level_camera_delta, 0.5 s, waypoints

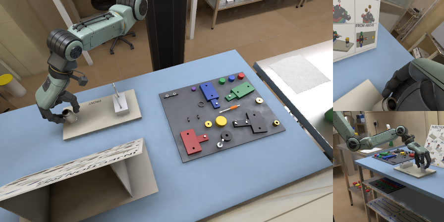R -389 537 333, 0 100 0, -82 0 -58, 37, tips 19 28 148, 30 84 150, 8 84 150, -13 49 78. Base. Camera 600, -4 85 53, 100 4 0

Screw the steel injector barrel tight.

R500501500499499500499t500500500i500500500m500500500r500499501 B500500500
